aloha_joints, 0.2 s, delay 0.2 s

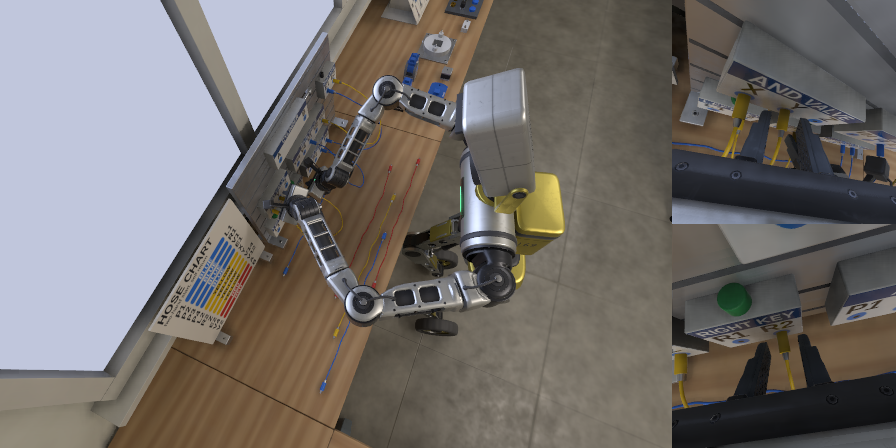R joints 99 21 -124 90 -127 60 -77, 590 -136 82, 62 -17 -77, -26 -97 0, 33. L joints 90 21 -90 77 -104 45 -124, 623 -19 209, 53 -48 -69, -24 -87 43, 30. Torso joints 363. Base. Camera 329 456 1155, 11 -39 -91, -99 -14 -6
[1.572, 0.366, -1.578, 1.348, -1.818, 0.793, -2.159, 0.27, 1.720, 0.371, -2.169, 1.563, -2.216, 1.041, -1.345, 0.30, 0.363, 0.000, 0.000, 0.000]

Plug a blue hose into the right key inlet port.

[1.693, 0.485, -1.588, 1.501, -1.872, 0.972, -1.954, 0.27, 1.793, 0.372, -2.130, 1.683, -2.150, 1.207, -1.236, 0.30, 0.363, 0.000, 0.000, 0.000]
